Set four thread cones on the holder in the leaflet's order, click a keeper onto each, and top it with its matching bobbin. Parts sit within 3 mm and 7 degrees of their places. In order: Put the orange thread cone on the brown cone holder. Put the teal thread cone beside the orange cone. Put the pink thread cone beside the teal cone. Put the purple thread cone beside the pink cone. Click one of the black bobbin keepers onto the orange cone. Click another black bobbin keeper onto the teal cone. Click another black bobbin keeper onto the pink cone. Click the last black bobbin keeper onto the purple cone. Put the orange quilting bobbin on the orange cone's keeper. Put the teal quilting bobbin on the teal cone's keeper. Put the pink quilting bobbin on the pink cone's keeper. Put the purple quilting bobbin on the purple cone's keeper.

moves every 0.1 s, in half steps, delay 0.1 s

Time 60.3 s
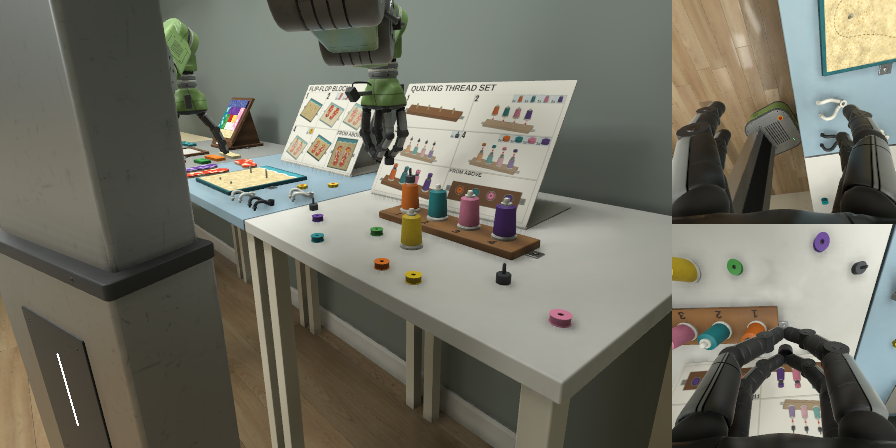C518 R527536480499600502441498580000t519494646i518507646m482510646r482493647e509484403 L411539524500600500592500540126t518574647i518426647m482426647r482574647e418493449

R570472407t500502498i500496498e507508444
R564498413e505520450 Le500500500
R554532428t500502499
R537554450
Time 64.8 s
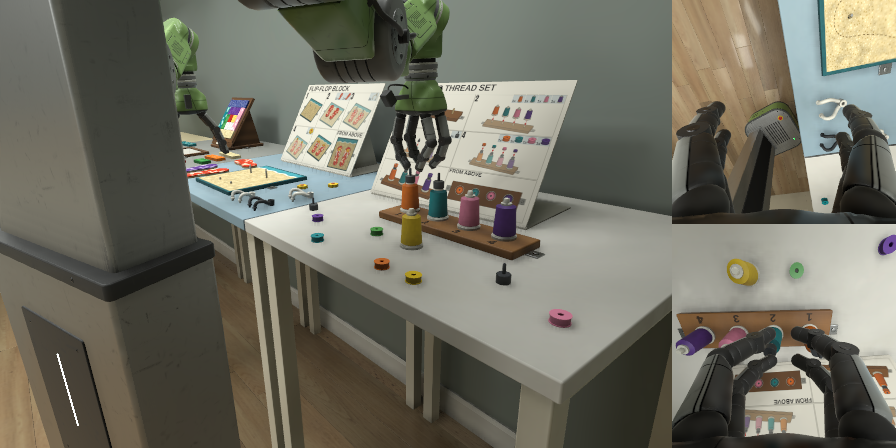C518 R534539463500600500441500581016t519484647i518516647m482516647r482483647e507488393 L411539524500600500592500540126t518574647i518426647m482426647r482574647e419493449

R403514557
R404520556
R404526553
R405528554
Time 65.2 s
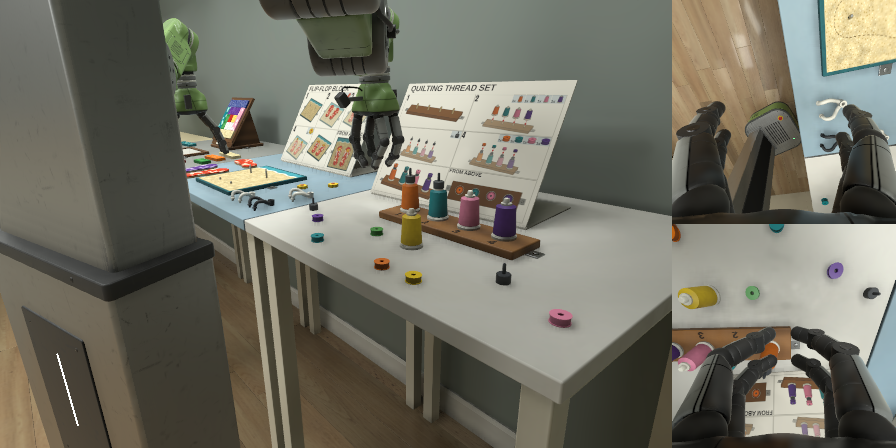C518 R514542476500600499441501581016t519484647i518516647m482516647r482483647e504488401 L411539524500600500592500540126t518574647i518426647m482426647r482574647e419493449

R405532554501500503500
R408534554
R408536554
R412534551
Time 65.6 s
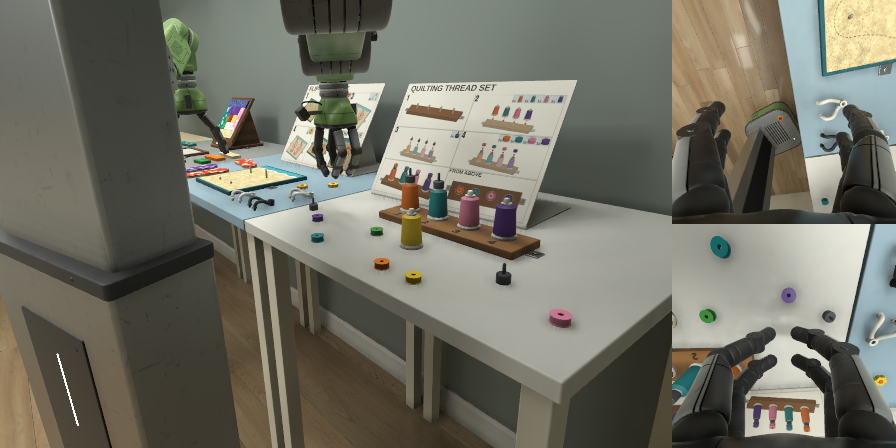C518 R494549487500600498441501581016t519484647i518516647m482516647r482483647e498487413 L411539524500600500592500540126t518574647i518426647m482426647r482574647e419493448

R429530541e473504547 Le499498502
R449522528
R472512513
hold
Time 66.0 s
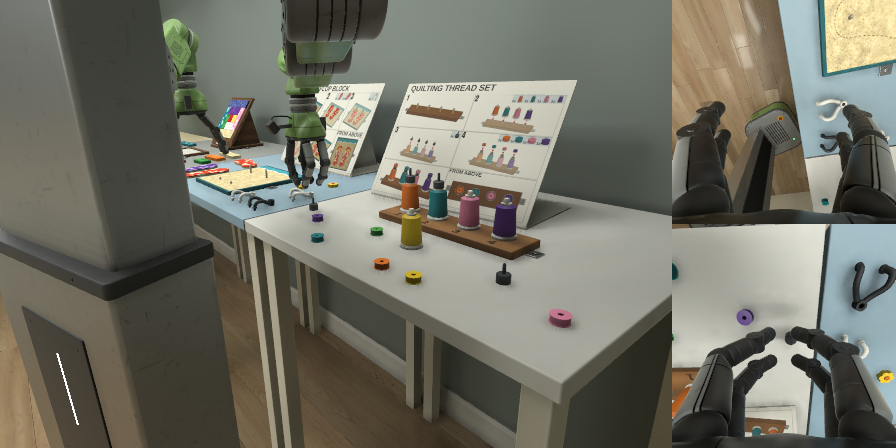C518 R480555496499600498441501581016t519484647i518516647m482516647r482483647e493487420 L411540524500600500592500540126t518574647i518426647m482426647r482574647e419493448

hold
hold
R503512499e499492504 Le500490500
R503526502501498498500e499500504 Le500488500
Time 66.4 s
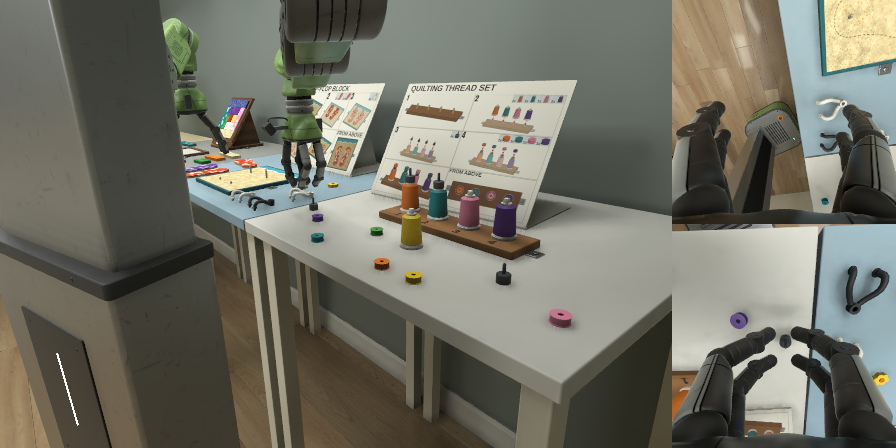C518 R480555496499600499441500581016t519484647i518516647m482516647r482483647e493487420 L411539524500600500592500540126t518574647i518426647m482426647r482574647e419492448

R503536502
R503540499503500499500
R503534499
R502528497
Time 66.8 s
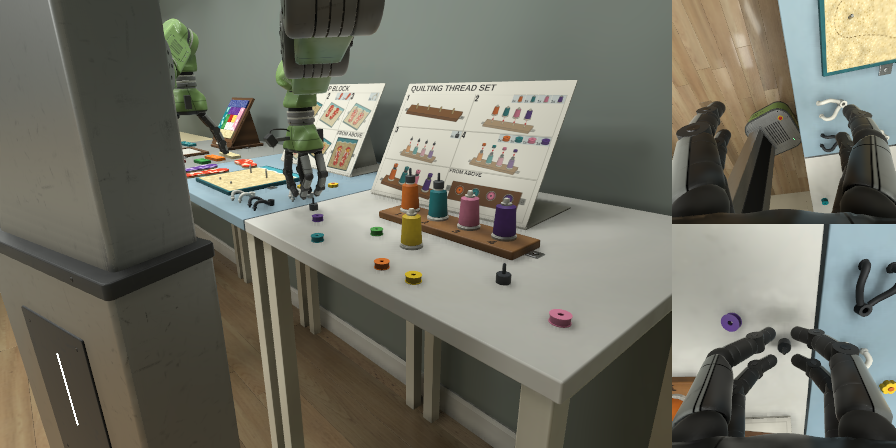C518 R481563497500600500441500580016t519484647i518516647m482516647r482483647e493489421 L411539524500600500592500540126t518574647i518426647m482426647r482574647e419492448

hold
R501504496
hold
hold
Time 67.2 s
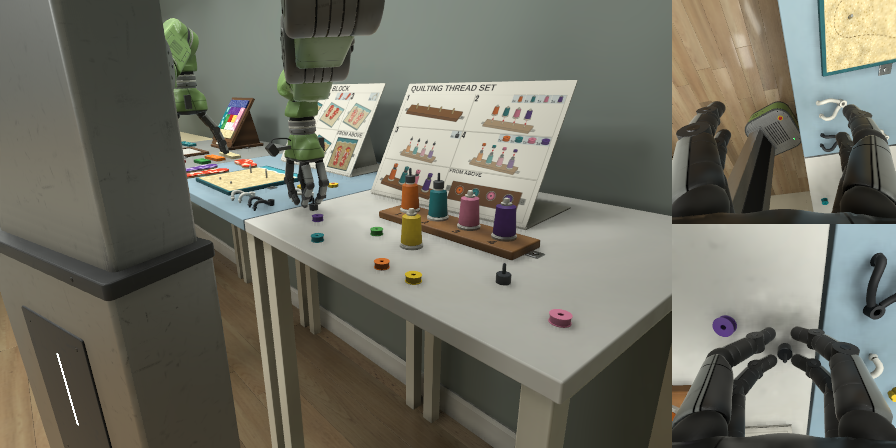C518 R481566496500600500441500580016t519484647i518516647m482516647r482483647e493490421 L411539524500600500592500540126t518574647i518426647m482426647r482574647e419492448

Rt500503500i500497500m500497500r500503500
Rt500505500i500495500m500495500r500505500
Rt500505500i500495500m500495500r500505500
Rt500505500i500495500m500495500r500505500
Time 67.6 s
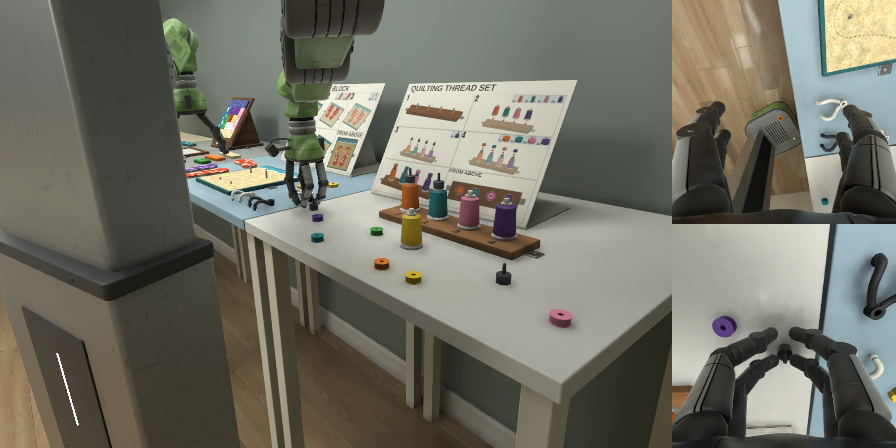C518 R481566496500600500441500580008t519488647i518512647m482512647r482487647e493490421 L411539524500600500592500540126t518574647i518426647m482426647r482574647e419492448

Rt500505500i500495500m500495500r500505500
Rt500505500i500495500m500495500r500505500
R501494498t500505500i500495500m500495500r500506500
R503478495t500502499i500495498m500495498r500506498
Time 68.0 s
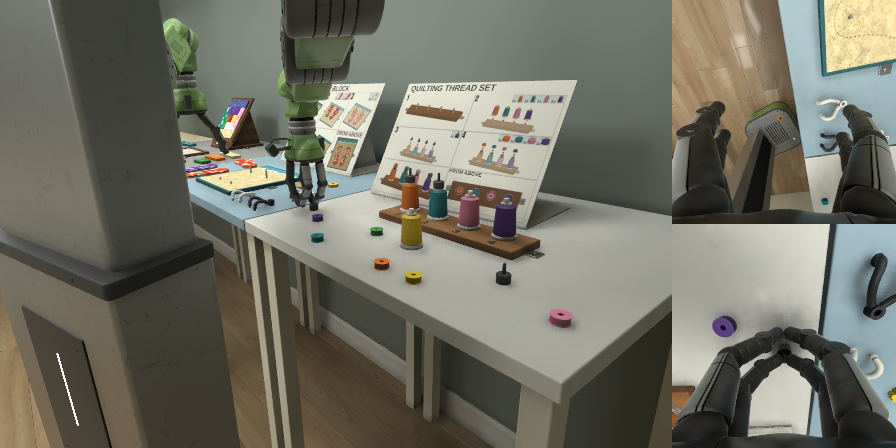C518 R481566496500600500441500580000t519493647i518507647m482509648r482491648e493490421 L411539524500600500592500540126t518574647i518426647m482426647r482574647e419492448

R513460487t500508495i500486492m500485492r500515492
R537446470t500503497i500494496m500493496r500507496
R560440454t500502498i500497498m500495497r500504497
R578442442t500502499m500496498
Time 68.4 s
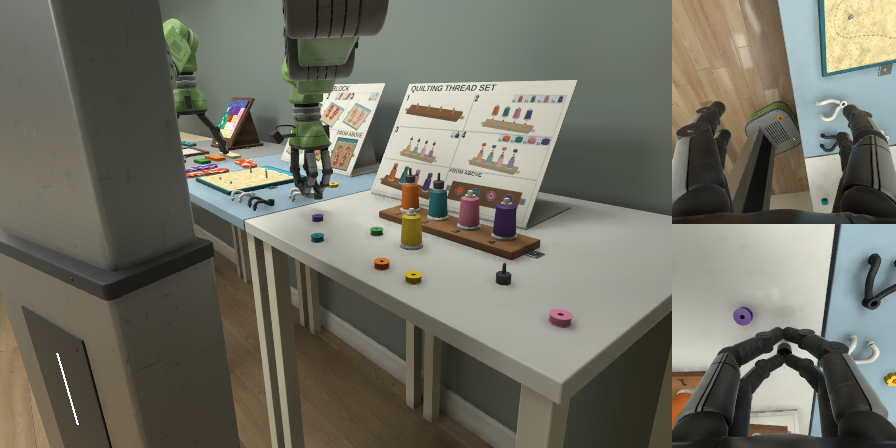C518 R488556492500600501441499580000t519493646i518506646m482508646r482492647e496489414 L411539524500600500592500540126t518574647i518426647m482426647r482574647e419492448

R584448436
R587454436r500505498
R587458436m500495498
R590460435
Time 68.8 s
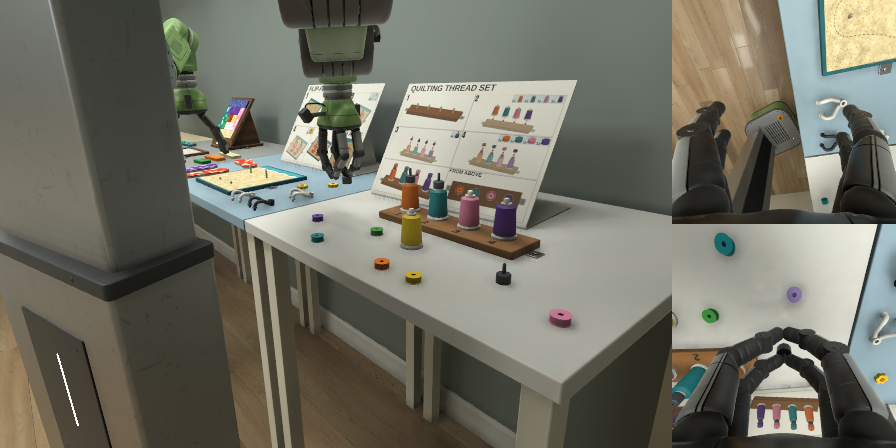C518 R505546479499600501441499580000t519493646i518506646m482508646r482491646e502488401 L411539524500600500592500540126t518574647i518426647m482426647r482574647e419492448

R591464434
R592466432
R593470430
R594474429
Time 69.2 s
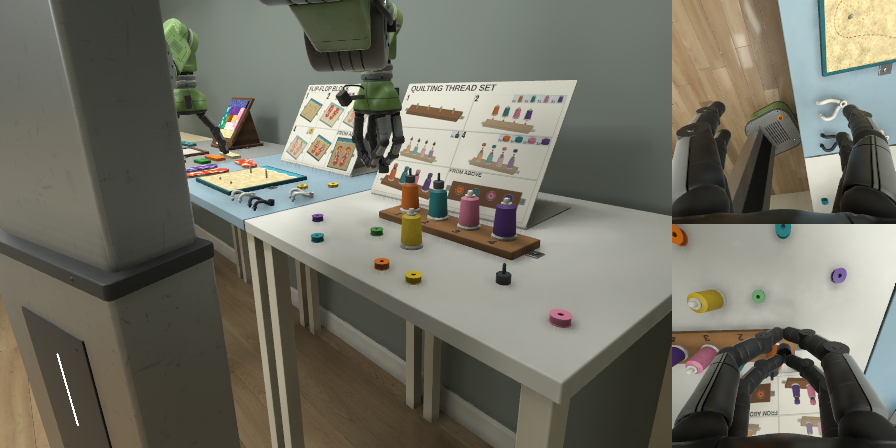C518 R524538465499600501441499580000t519493646i518506646m482508646r482491646e505486391 L411539524500600500592500540126t518574647i518426647m482426647r482574647e419492448

R594478429
R593484430
R592492432t500502499
R588508434
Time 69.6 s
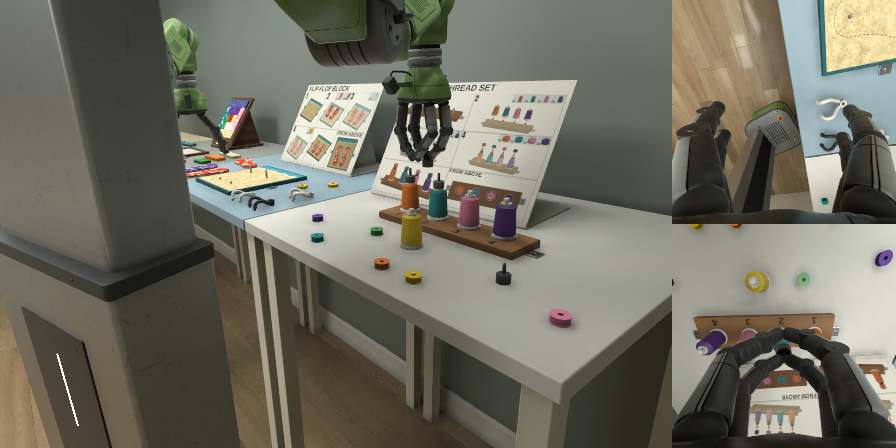C518 R543535451499600501441499580000t519493646i518506646m482508646r482491646e507485385 L411539524500600500592500540126t518574647i518426647m482426647r482574647e419492448

R581522441i500497499
R555536458
R527540478
R508528491499500497500
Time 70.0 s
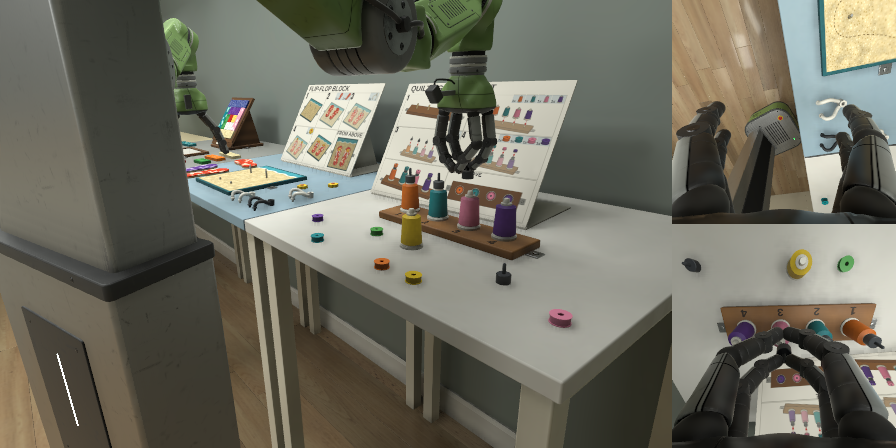C518 R555541443499600500441499580000t519493646i518506646m482508646r482491646e508489383 L411539524500600500592500540126t518574647i518426647m482426647r482574647e419492448

hold
hold
R499500497
hold
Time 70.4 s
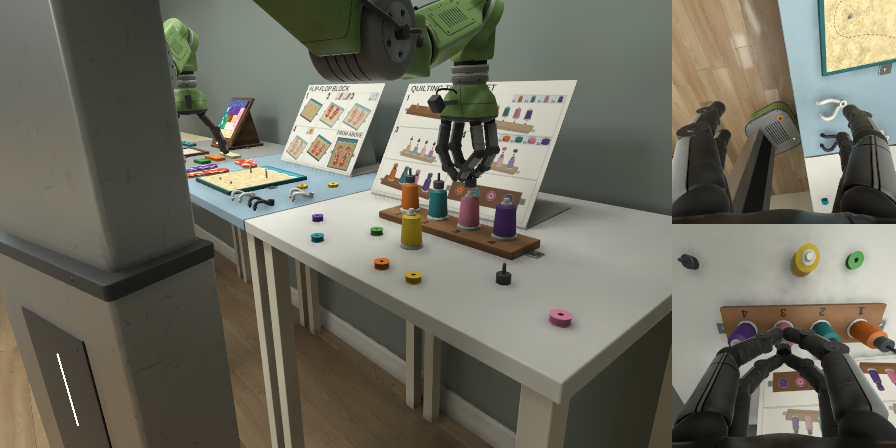C518 R556543443500600500441500580000t519493646i518506646m482508646r482491646e508490383 L411539524500600500592500540126t518574647i518426647m482426647r482574647e419492448

hold
R499502497
R499506497
R499510497
R499510497
